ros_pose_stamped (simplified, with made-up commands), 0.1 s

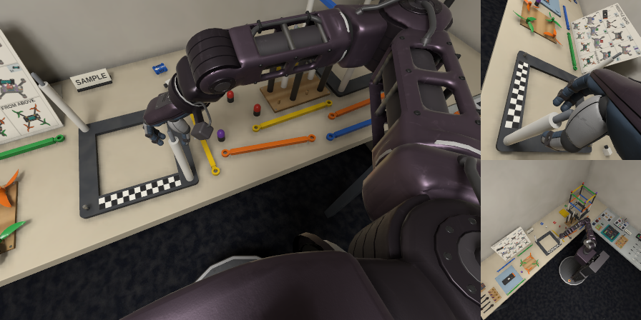R 403 -7 947, 1 0 -100, 50 87 1, 34, tips 13 16 105, 20 63 105, 5 63 105, -8 34 52, -18 32 48. Base. Head -23 60. Camera 112 -28 1327, 45 -19 -87, -39 -92 0
pose: {position: {x: 0.4033, y: -0.0073, z: 0.9469}, orientation: {x: 0.259, y: 0.966, z: 0.003, w: 0.005}}
gripper: {position: 0.0342}
thumb: {thumb_x: 0.0127, thumb_y: 0.0157, thumb_z: 0.1047}
index: {index_x: 0.0199, index_y: 0.0626, index_z: 0.1055}
middle: {middle_x: 0.0053, middle_y: 0.0625, middle_z: 0.1052}
ring: {ring_x: -0.0079, ring_y: 0.0337, ring_z: 0.0515}
little: {little_x: -0.0177, little_y: 0.0325, little_z: 0.0484}
base: {forward: 0.0000, left: 0.0000, turn_left: 0.000}
head: {pan: -0.399, tilt: 1.055}

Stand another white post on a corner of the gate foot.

pose: {position: {x: 0.4089, y: -0.0152, z: 0.9892}, orientation: {x: 0.270, y: 0.963, z: 0.003, w: 0.005}}
gripper: {position: 0.0334}
thumb: {thumb_x: 0.0126, thumb_y: 0.0166, thumb_z: 0.1047}
index: {index_x: 0.0199, index_y: 0.0625, index_z: 0.1052}
middle: {middle_x: 0.0053, middle_y: 0.0630, middle_z: 0.1053}
ring: {ring_x: -0.0079, ring_y: 0.0335, ring_z: 0.0524}
little: {little_x: -0.0176, little_y: 0.0324, little_z: 0.0497}
base: {forward: 0.0001, left: 0.0001, turn_left: 0.000}
